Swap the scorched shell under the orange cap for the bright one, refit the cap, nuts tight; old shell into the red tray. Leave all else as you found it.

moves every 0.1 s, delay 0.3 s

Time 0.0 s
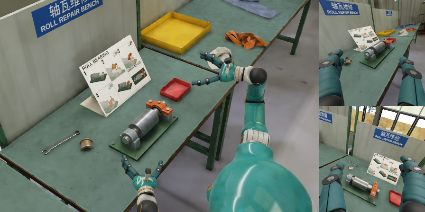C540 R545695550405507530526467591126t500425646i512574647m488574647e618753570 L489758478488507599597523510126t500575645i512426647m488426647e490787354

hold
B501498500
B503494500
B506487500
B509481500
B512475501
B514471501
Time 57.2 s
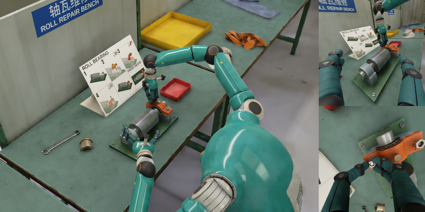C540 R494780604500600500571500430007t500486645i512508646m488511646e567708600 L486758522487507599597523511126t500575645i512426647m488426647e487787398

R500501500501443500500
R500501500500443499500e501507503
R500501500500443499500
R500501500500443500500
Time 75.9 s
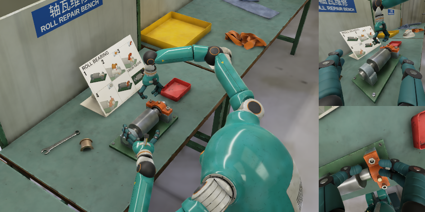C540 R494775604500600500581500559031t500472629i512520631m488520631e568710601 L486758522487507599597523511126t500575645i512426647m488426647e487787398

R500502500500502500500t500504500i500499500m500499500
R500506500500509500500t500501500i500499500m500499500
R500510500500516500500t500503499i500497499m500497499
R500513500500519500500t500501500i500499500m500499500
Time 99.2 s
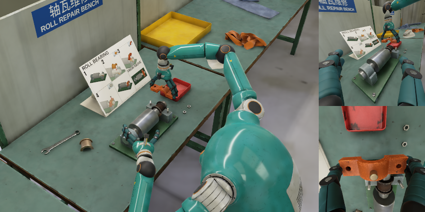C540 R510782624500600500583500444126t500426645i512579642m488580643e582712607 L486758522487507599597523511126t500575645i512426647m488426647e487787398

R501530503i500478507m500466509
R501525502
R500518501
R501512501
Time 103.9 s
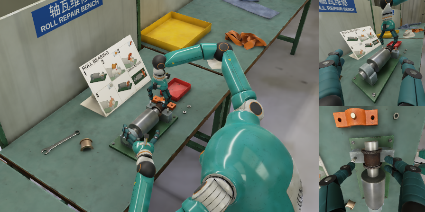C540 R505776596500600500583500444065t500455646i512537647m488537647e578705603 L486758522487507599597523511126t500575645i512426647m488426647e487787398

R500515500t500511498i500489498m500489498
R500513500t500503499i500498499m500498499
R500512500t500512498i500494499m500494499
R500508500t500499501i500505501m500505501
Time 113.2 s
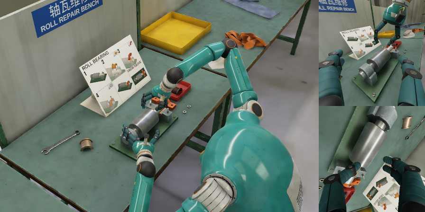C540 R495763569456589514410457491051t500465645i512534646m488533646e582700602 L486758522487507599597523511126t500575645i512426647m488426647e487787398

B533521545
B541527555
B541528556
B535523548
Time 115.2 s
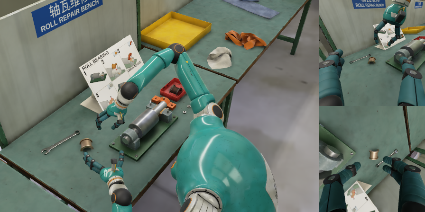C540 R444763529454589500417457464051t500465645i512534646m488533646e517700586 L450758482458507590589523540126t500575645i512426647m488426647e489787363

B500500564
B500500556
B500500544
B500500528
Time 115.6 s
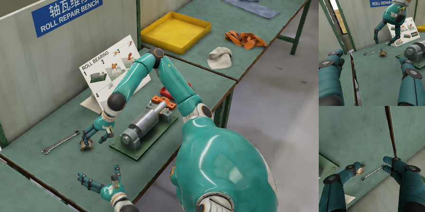C540 R434763504455589491426457448051t500465645i512534646m488533646e494700575 L449758459441507580579523557126t500575645i512426647m488426647e511787351

B500500512
hold
hold
hold
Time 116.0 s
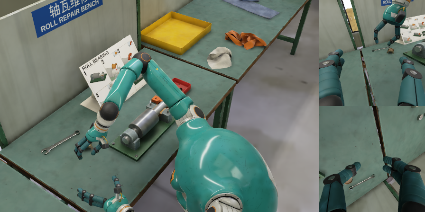C540 R431763492456589487431457441051t500465645i512534646m488533646e484700568 L450758448433507574573523564126t500575645i512426647m488426647e522787346

hold
R498503506495511497500
R496507514489524493500
R494511520485535490500
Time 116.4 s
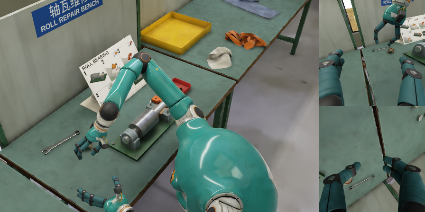C540 R431763492456589487431457442051t500465645i512534646m488533646e485700568 L450758448434507574574523564126t500575645i512426647m488426647e522787346

R493512523484542489500
R493513525483546488500
R493513525484547488500e502509509
R493513525485548489500e501509508
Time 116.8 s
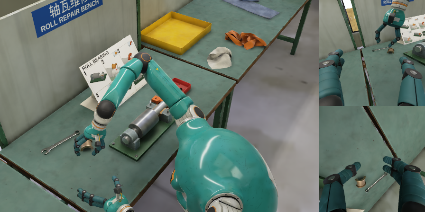C540 R429767500462592489409461489051t500465645i512534646m488533646e486702571 L450758448434507574574523564126t500575645i512426647m488426647e522787346

R492513526486549489500e501507506
R492514526487549489500e501506505
R493514525489549490500
R493513525490550490500
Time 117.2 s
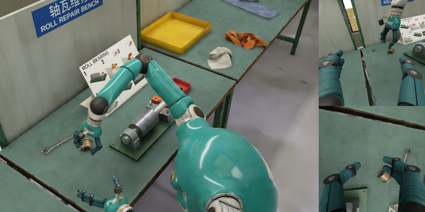C540 R426773511471595492422482560051t500465645i512534646m488533646e487705575 L450758448434507574574523564126t500575645i512426647m488426647e522787346

R492512525491550491500
R492513525493550491500
R493514525494551491500
R493514525495551492500e496505499
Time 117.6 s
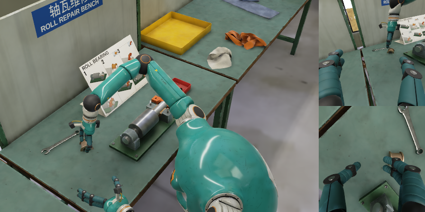C540 R423779522481598494483503599051t500465645i512534646m488533646e487707576 L450758448434507574574523564126t500575645i512426647m488426647e522787346

R493514526496551492500
R493513525497551492500
R492513524499549493500
R494511520500542494500
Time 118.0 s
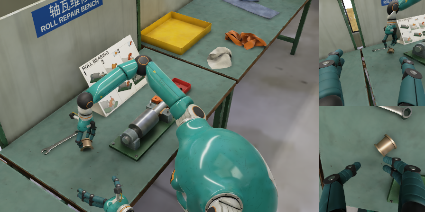C540 R420785533491600497557507582051t500465645i512534646m488533646e485708575 L450758448434507574574523564126t500575645i512426647m488426647e522787346

R496508516501533496500
R497505509501519498500
hold
hold
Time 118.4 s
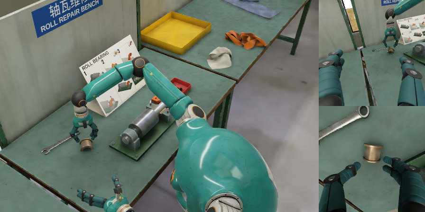C540 R418790542500600499595501533051t500465645i512534646m488533646e483709572 L450758448433507574574523564126t500575645i512426647m488426647e522787346

hold
hold
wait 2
R501500500
hold
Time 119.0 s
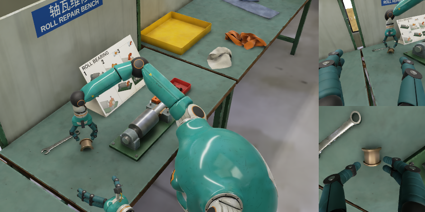C540 R417790543500600500596500527051t500465645i512534646m488533646e482709572 L450758448434507574574523564126t500575645i512426647m488426647e522787346

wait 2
R500513501500501500500e497507501
R500524502
R499526502500501500500
R499521500
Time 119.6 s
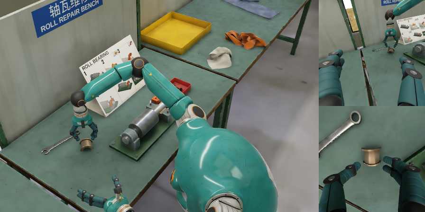C540 R417790543500600500596500527051t500465645i512534646m488533646e482710572 L450758448434507574574523564126t500575645i512426647m488426647e522787346

R500518500
R500514500
R500509500
hold
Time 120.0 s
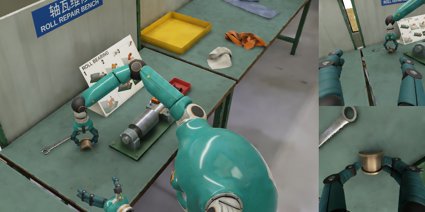C540 R417801543500600500597500526051t500465645i512534646m488533646e479712571 L450758448433507574574523564126t500575645i512426647m488426647e522787346

Ri500500501m500501501
hold
Rt500504500i500497501m500497501
Rt500505500i500495500m500496500
R500503500500499500500m500495500
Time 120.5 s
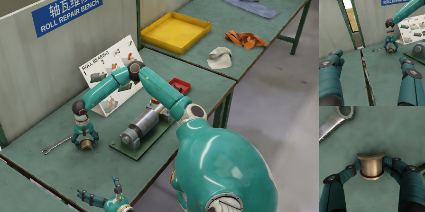C540 R417803543500600500597500526051t500465645i512534646m488533646e479713570 L450758448434507574574523564126t500575645i512426647m488426647e522787346

Rt500499500i500495500
Rt500501500i500499500m500499500
Rt500513497i500491498m500491498
Rt500526492i500482496m500482496
Rt500534486i500475492m500475492
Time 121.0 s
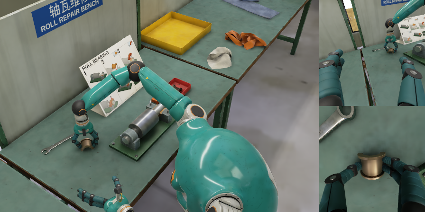C540 R417803543500600500596500527044t500470645i512531646m488531646e479713570 L450758448434507574574523564126t500575645i512426647m488426647e522787346

Rt500531487
R500503500500501500500t500532487i500474492m500474492
Rt500531487
hold
R500501500
R500496500
R500488500
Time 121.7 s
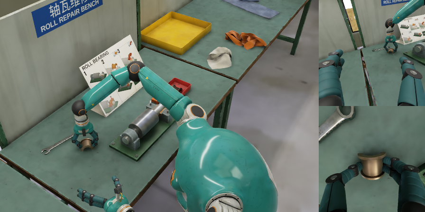C540 R417803543501600500596499526042t500471644i512530646m488530646e479713570 L450758448434507574574523564126t500575645i512426647m488426647e522787346

R500475500
R501466500500500502500
R505457499501500507500
R510454499502500512500
R513455498503500516500
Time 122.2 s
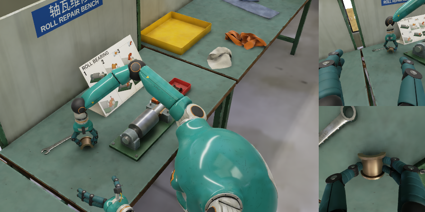C540 R417796543500600500597500526042t500471644i512530646m488530646e482710572 L450758448434507574574523564126t500575645i512426647m488426647e522787346

R514459498504500518500
R514461498504500518500
R513464498503500518500
R511471498502500514500
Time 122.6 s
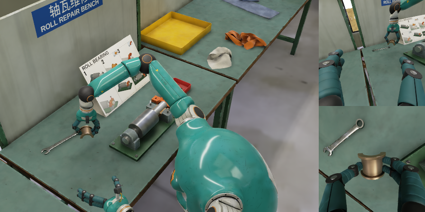C540 R421778543481598503595518527042t500471644i512530646m488530646e495710584 L450758448434507574574523564126t500575645i512426647m488426647e522787346

R508480498502501510500
R504489499
R501496500500500501500
hold
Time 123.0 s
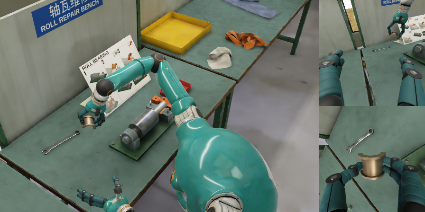C540 R426764542458590507588539528042t500471644i512530646m488530646e502716592 L450758448434507574574523564126t500575645i512426647m488426647e522787346

hold
B500500499
B498500492
B495500480
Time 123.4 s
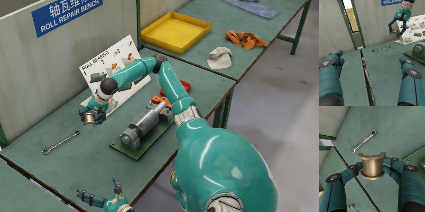C540 R426762542455589508587541528042t500471644i512530646m488530646e503717592 L450758448434507574574523564126t500575645i512426647m488426647e522787346

B491500466
B487501453
B484501441
B482501433
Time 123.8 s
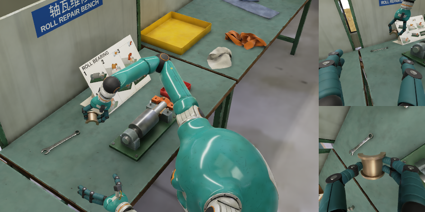C540 R432762550456589510588541523042t500471644i512530646m488530646e512716595 L451758455438507578577523559126t500575645i512426647m488426647e517787349

B481501428
B480501427
R500499499 B480501427
R500499499501500500500 B481502431
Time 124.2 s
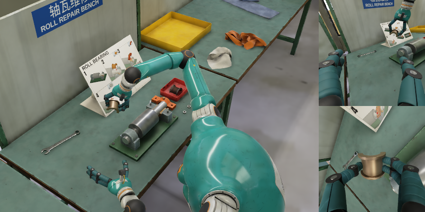C540 R459762574459589518591541505042t500471644i512530646m488530646e545717604 L458758478454507589587523543126t500575645i512426647m488426647e503787361

B484501438
B486501447
B489501459
B493500472
